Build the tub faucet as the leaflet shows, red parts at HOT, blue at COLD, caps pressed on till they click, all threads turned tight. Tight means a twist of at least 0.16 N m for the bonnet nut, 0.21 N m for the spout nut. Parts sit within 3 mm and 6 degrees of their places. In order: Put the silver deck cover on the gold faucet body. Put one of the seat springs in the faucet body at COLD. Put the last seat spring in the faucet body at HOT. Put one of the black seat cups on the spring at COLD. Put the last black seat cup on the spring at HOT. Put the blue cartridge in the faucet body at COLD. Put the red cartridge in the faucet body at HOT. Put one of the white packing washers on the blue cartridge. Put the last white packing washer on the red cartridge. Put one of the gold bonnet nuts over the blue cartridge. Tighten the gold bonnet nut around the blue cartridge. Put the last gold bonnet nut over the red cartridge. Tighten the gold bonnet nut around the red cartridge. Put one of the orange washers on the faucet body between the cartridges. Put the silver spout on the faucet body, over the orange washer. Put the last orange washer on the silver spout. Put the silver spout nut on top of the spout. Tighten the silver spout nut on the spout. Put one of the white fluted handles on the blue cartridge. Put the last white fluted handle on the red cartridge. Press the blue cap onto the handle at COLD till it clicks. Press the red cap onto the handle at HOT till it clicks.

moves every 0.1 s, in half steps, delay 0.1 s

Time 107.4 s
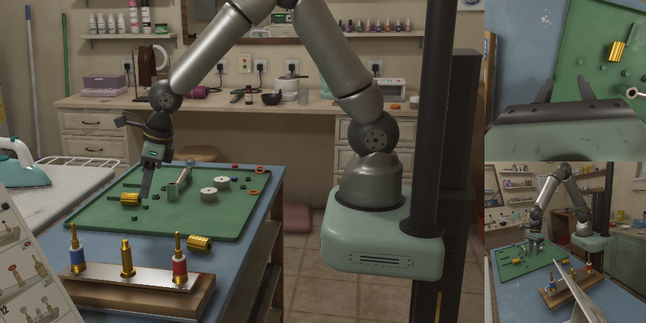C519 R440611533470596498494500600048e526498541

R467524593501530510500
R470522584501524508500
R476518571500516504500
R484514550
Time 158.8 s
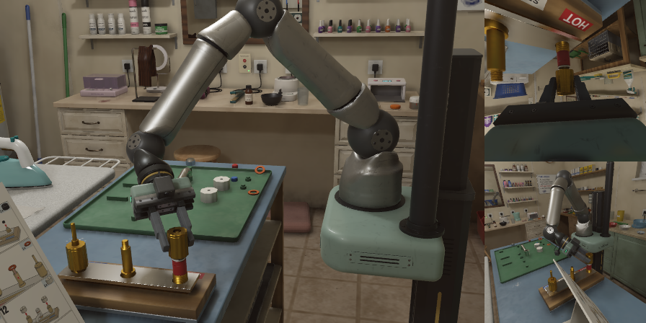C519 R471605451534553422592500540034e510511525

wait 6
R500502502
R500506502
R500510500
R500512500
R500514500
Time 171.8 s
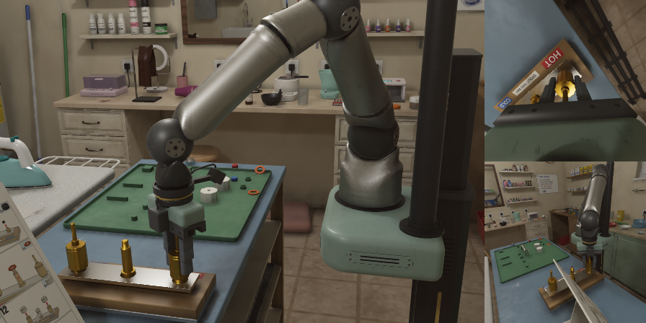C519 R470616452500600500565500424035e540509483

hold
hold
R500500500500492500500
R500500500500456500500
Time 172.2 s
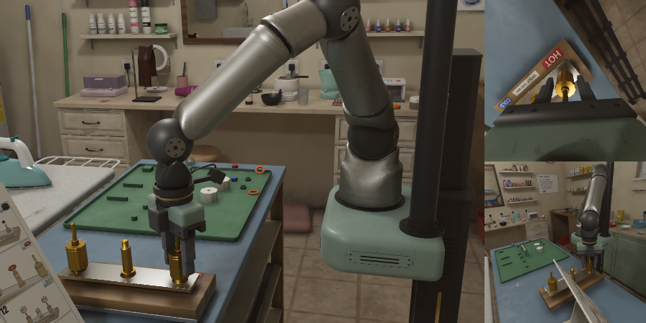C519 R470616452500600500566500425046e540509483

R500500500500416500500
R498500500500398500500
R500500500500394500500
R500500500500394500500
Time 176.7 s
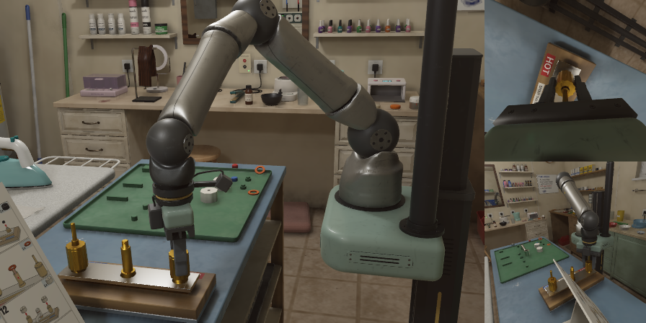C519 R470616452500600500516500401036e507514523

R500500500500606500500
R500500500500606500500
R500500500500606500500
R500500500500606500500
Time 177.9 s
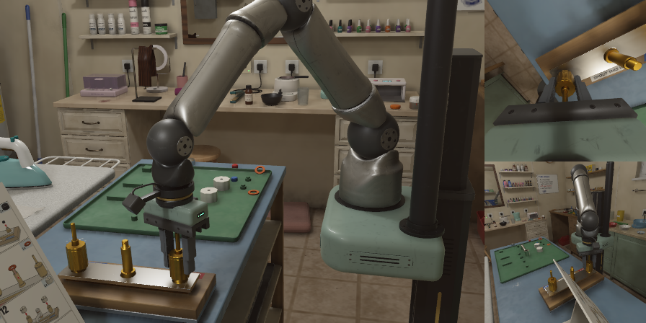C519 R470616452500600500424500565036e522506506

R500502500500606500500
R500502500500606500500
R500502500500606500500
R500502500500606500500
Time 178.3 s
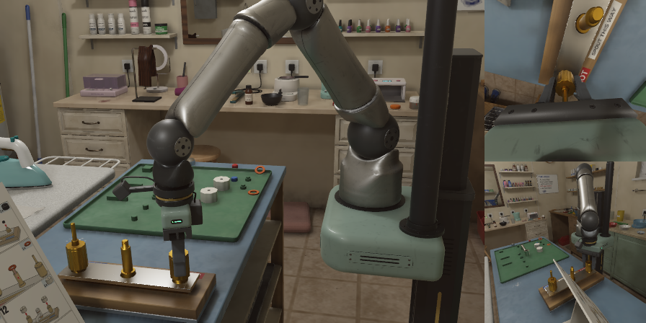C519 R470616452500600500494500600036e526506501

R500500500500606500500
R500500500500606500500
R500500500500606500500
R500502500500606500500
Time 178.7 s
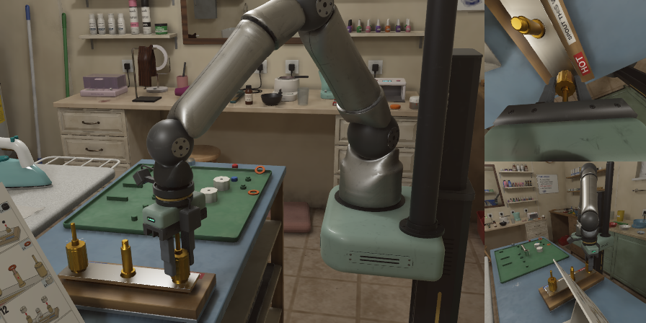C519 R470617452500600500568500573036e530506495

R500502500500604500500
R500502500500606500500e523506469
R500502500500606500500
R500500500500606500500
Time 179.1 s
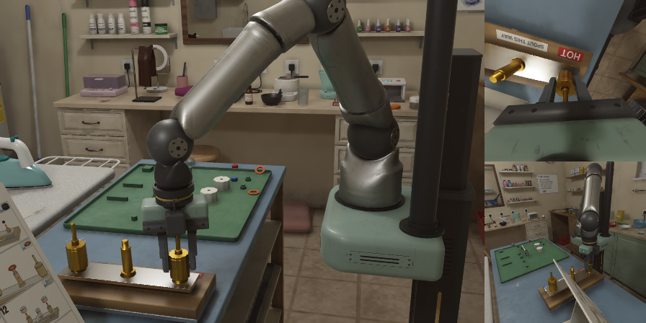C519 R470617452500600500600500502036e535507490

R500502500500606500500
R500502500500606500500
R500500500500582500500
R500500500500538500500
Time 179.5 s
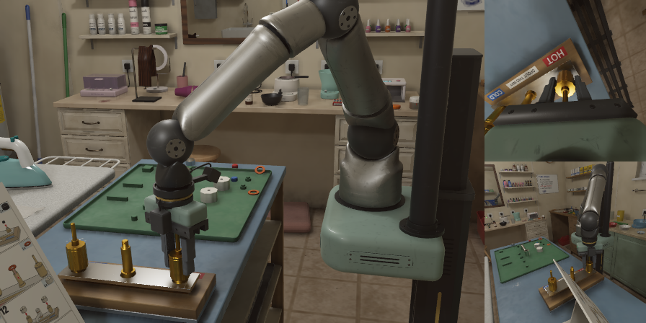C519 R470617452500600500572500431036e539508484

hold
hold
R500500500500500500510
hold
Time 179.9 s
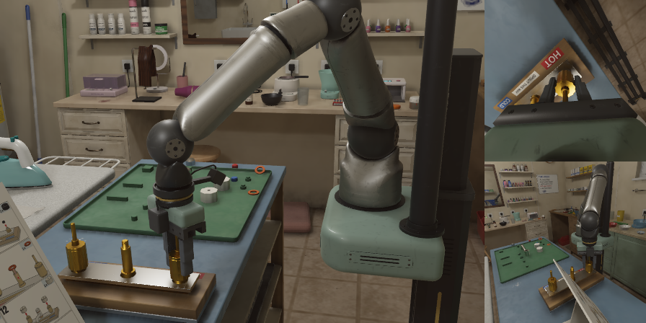C519 R470617452500600500565500424036e540509482

hold
hold
R500500500500492500500
R500500500500456500500
R500500500500416500500
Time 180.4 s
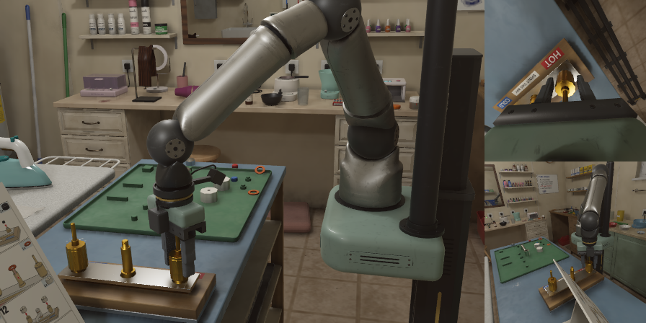C519 R470617452500600500567500426046e540509483

R500500500500398500500
R500500500500394500500
R500500500500394500500
R500500500500394500500
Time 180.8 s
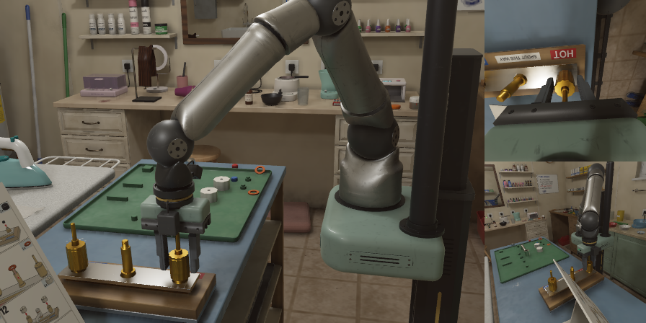C519 R470617452500600500599500487046e536507488

R500500500500394500500
R500500500500394500500
R500500500500394500500
R500500500500394498500
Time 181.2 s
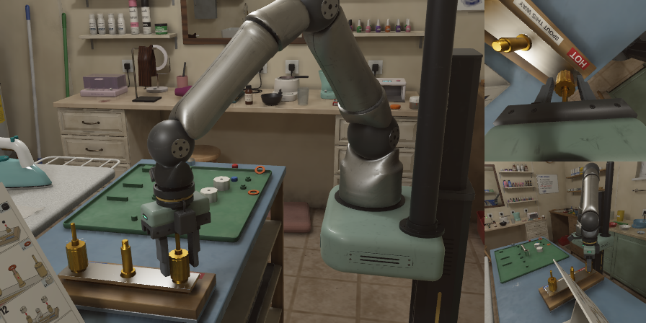C519 R470617452500600500577500563046e532506493

R500500500500394498500
R500500500500394500500
R500500500500394500500
R500500500500394500500
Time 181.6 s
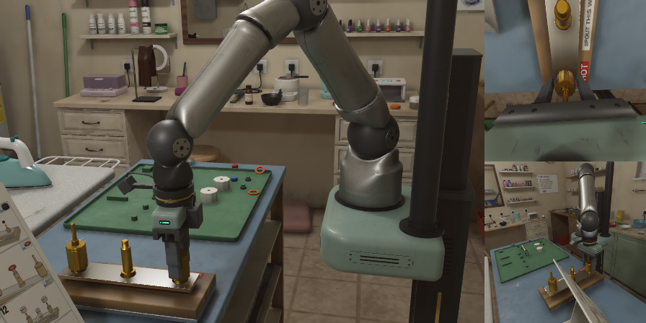C519 R470617452500600500507500600046e527506499

R498500502500396500500
R500500502500396500500
R500502500500394500500
R500500498500394500500
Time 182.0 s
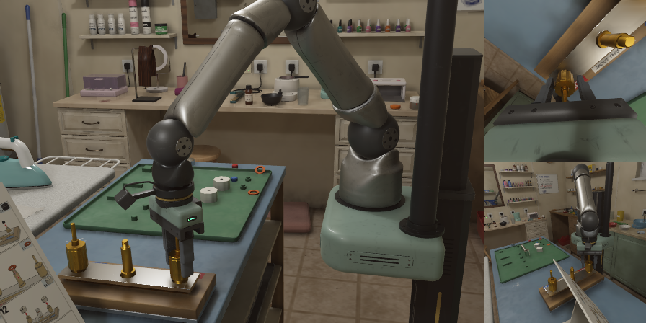C519 R470617453500600500434500575046e523506504

R500500500500394500500
R500500500500394500500
R500500500500394500500
R500500500500394500500
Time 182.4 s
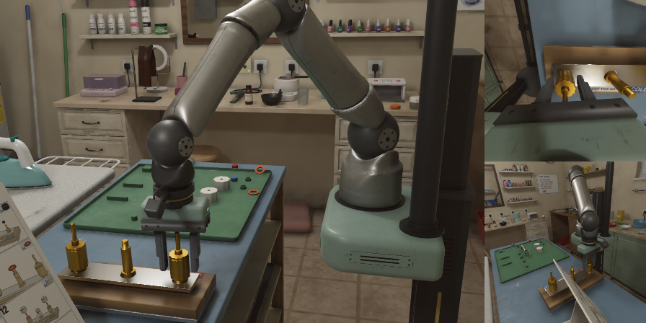C519 R470617453500600500400500503046e518507510

R500500500500394500500e482508520
R500500500500394500500
R500500500500394500500
R500500502500396500500
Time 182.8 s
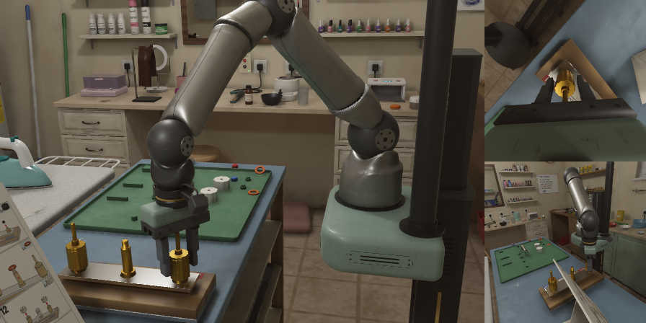C519 R470617452500600500429500430046e514509515

R500500500500396500500
R500502500500394500500
R500500500500394500500
R500500500500394500500
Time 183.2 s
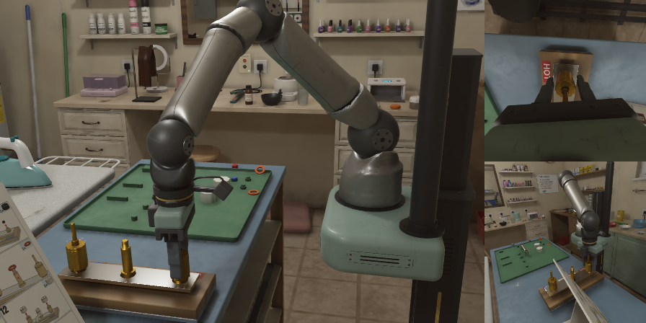C519 R470617453500600500512500401046e507514522

R500500500500394500500
R500502500500402500500
R500500500500440500500
hold
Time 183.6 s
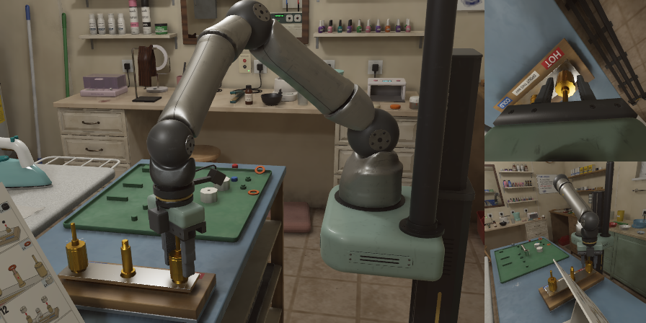C519 R470617453500600500572501430046e503517526

R500500500500498498500
hold
R500500500500500500482
hold
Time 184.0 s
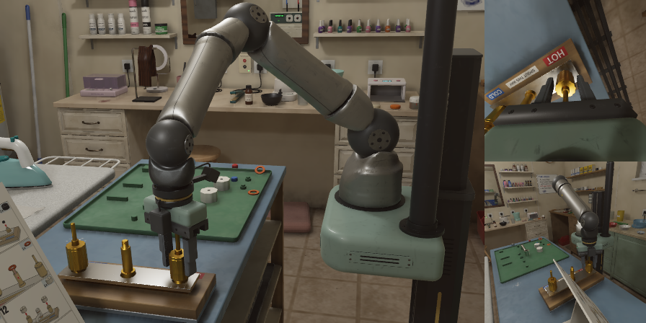C519 R470617453500600500578500437046e503518527

hold
hold
R500500500500524500500
R500500500500568500490
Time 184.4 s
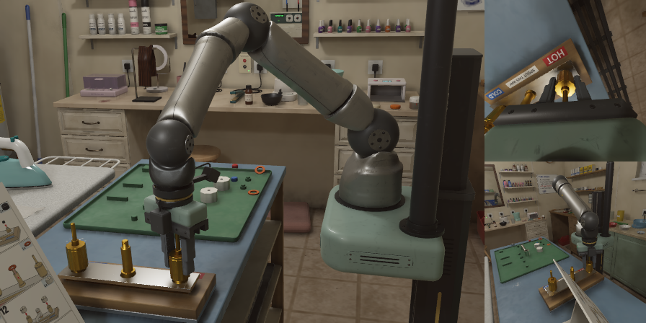C519 R470617452500600500576500436035e503518527

R500502500500596500500
R500502500500604500500
R500502500500606500500
R500502500500606500500
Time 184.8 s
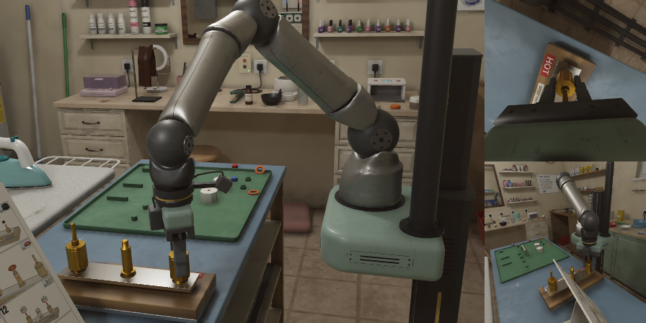C519 R470617452500600500516500401035e507514522

R500502500500606500500
R500502500500606500500
R500502500500606500500
R500502500500606500500
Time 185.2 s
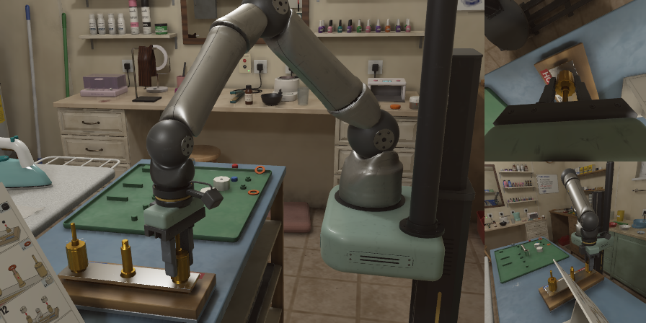C519 R470617452500600500439500420035e512510517

R500502500500606500500
R500502500500606500500
R500502500502606500500
R500502500502606500500
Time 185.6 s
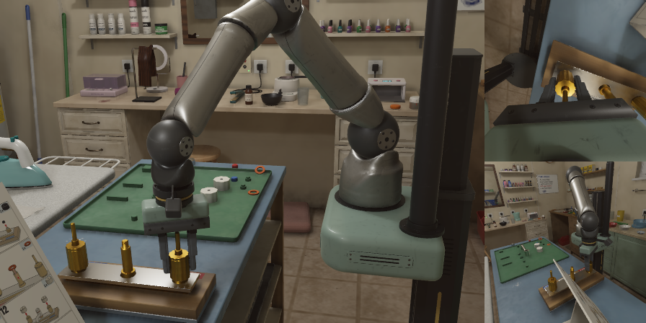C519 R470617452500600500401500489035e517508511

R500502500500606500500
R500502500500606500500
R500502500500606500500
R500502500500606500500
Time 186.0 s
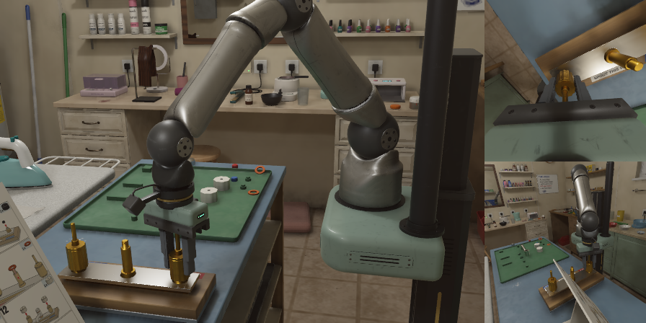C519 R470617452500600500423500564035e522506506

R500502500500606500500
R500502500500606500500
R500502500500606500500
R500502500500604500500
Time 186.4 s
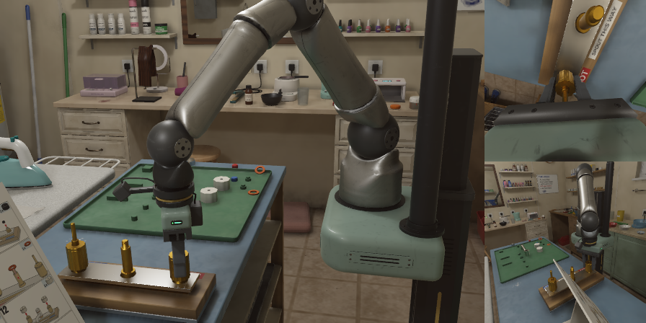C519 R470617452500600500494500600035e526506500

R500502500500606500500
R500502500500606500500
R500502500500606500500
R500502500500606500500
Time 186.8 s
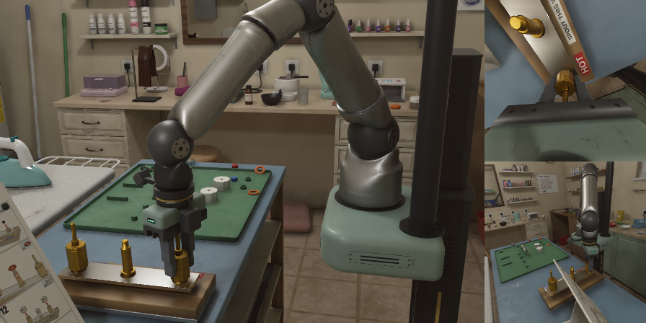C519 R470617452500600500568500574035e530506495

R500502500500606500500
R500502500500606500500
R500502500500606500500
R500502500500606500500
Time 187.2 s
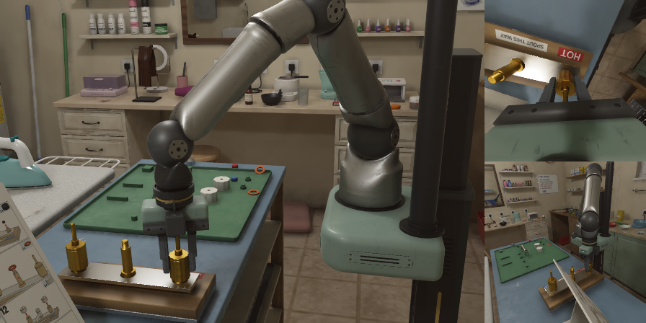C519 R470617452500600500600500502035e534507490

R500502500500606500500
R500502500500606500500
R500502500500582500500
R500500500500540500500
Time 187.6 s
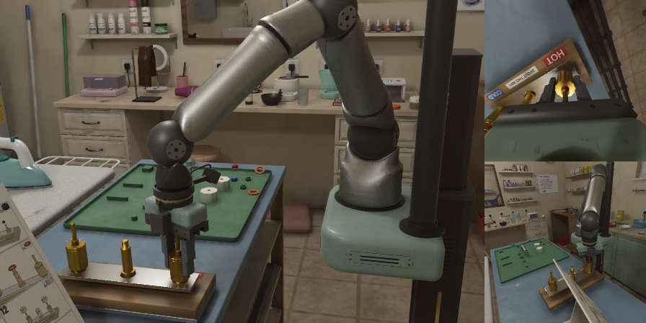C519 R470617452500600500573500431035e539508484

hold
hold
R500500500500502500512
hold
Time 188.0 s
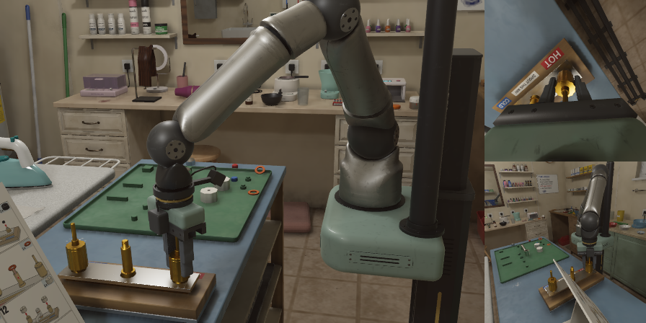C519 R470617452500600500566500425036e540509483

hold
hold
R500498500
R500482500
R500464502
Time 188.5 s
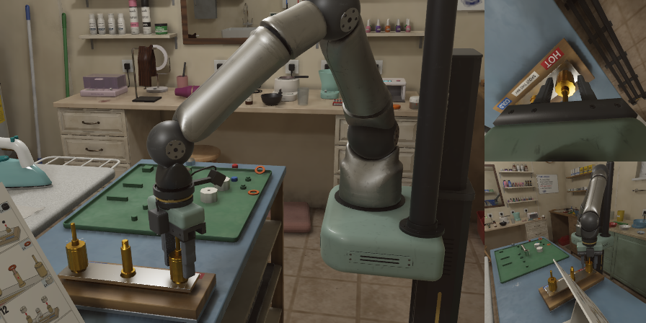C519 R470617452500600500565500424048e540509483

R503448506
R504444514500498500500
R511458539500492500500
R518476564500484500500
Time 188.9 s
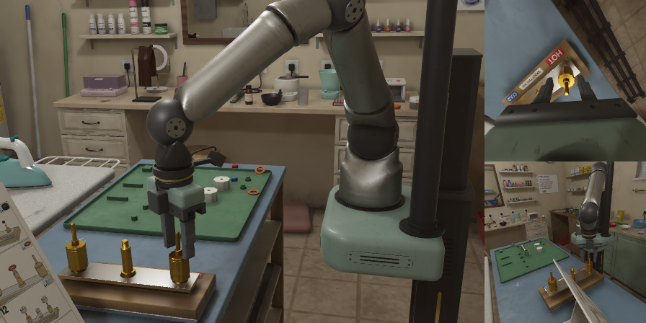C519 R471607454500600500566500425048e543504487

R521492580500474500500
R524504582502466500500
R523510578502464498500
R521510572500464498495
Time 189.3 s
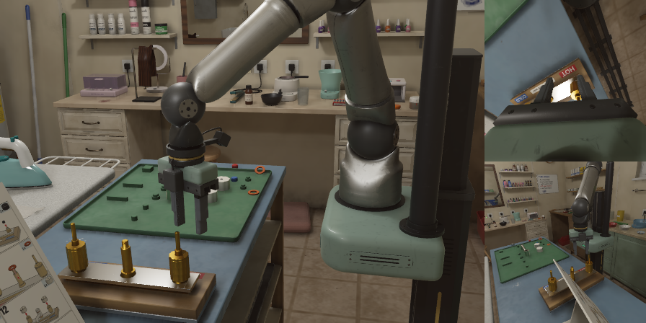C519 R476605472500600500581500441048e547496500

R518512570500462500500
R520512570500462500500
R520512570500462500500
R518512570502462500500
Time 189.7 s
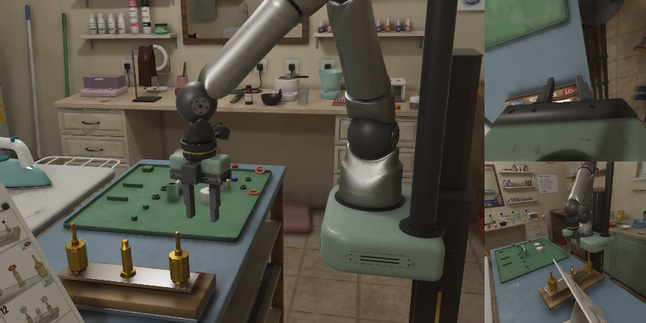C519 R479607486500600500593500463043e548493507

R520512570502464500500
R520512570500464500500
R520512570500462500500
R518514570500462500500
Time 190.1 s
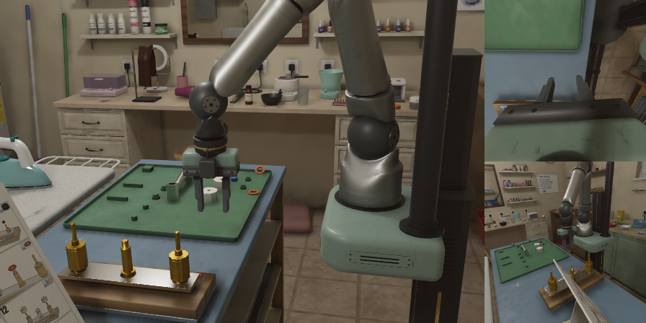C519 R484610501500600500600500490043e549490516

R518512570500464500500
R520512570502464500500
R520512570502462500500
R520514570500462498500
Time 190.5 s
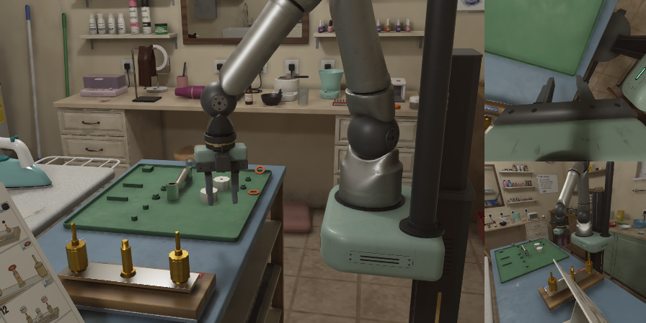C519 R488612517499600500598501519043e551488523

R518512570500462500500
R518512570500462500500
R520512570502464500500
R520514570502464500500
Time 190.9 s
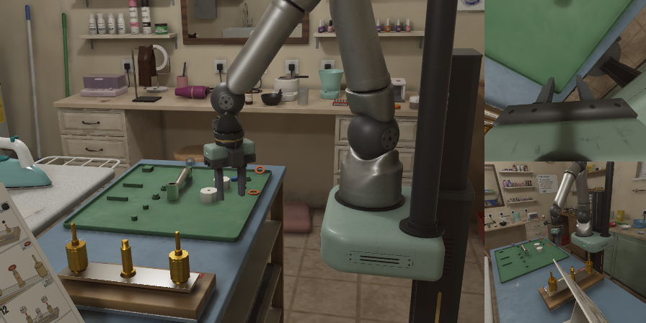C519 R493616534500600499587500549043e551488529

R520512570500462500500
R518512570500462500500
R520514570502462500500
R520514570502462500500
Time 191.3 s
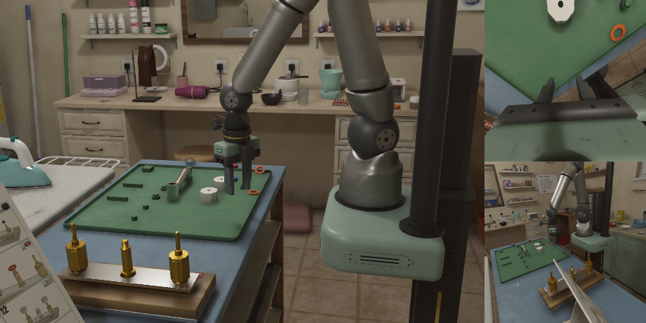C519 R496618548500600499572501569043e550488533

R521512574500462500500e484506516
R521512576500464500500e482506518
R521514578502468500500e479508527
R521514578502476500500
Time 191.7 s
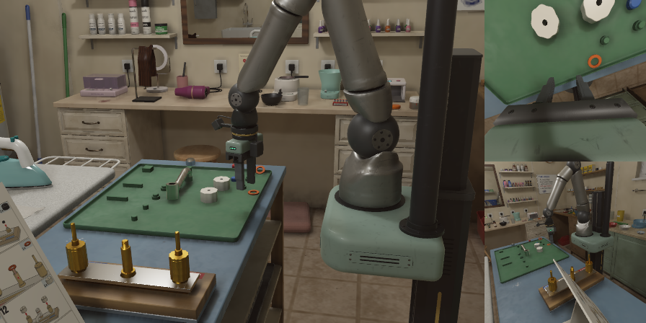C519 R501621564500600499550501587043e547489537

R517512562500486500500
R513508545500492500500
R507504527
R504502516
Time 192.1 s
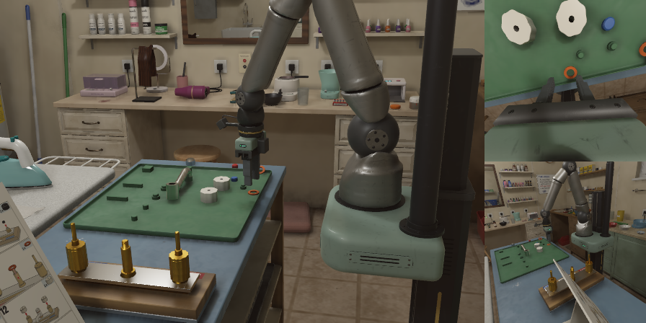C519 R505623578500600499538501592043e543490543

R501502508
hold
hold
hold
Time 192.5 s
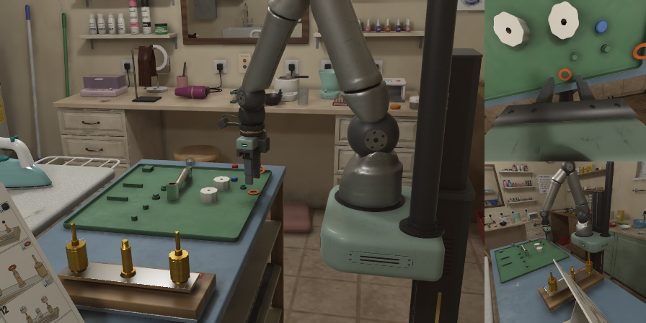C519 R505624580500600500538500592043e542491544

hold
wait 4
R502516500
R502530498
R502534498
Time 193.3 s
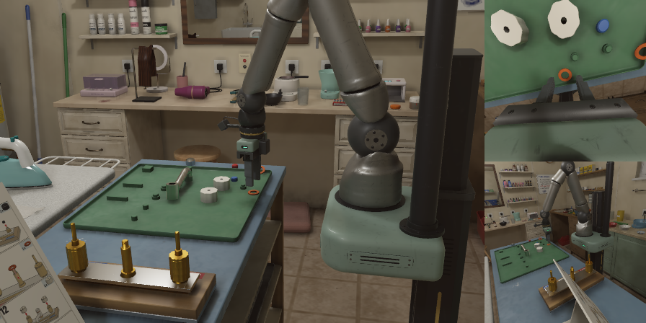C519 R505626580500600500538500592043e541491545

R502528498
R500522500
R500514500500500500497
R500508500
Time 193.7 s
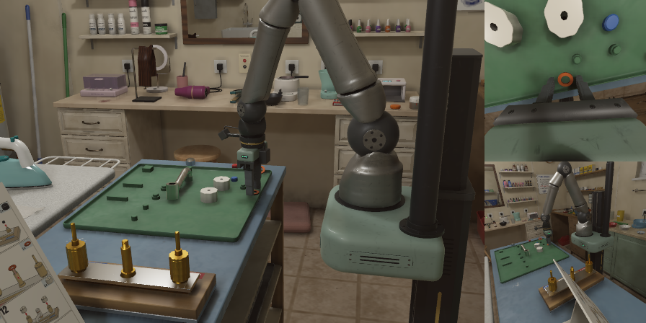C519 R506632580500600500538500592043e535494547

R500506500500500500497
R500504500
hold
R500502500500500500497
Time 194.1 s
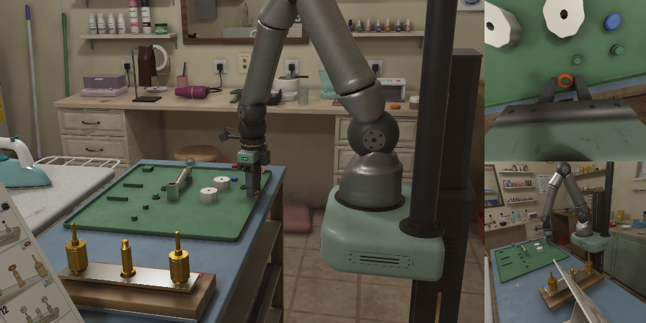C519 R506633580500600500538500592037e534494548

hold
R500502500500500500497
hold
R500502500500500500497
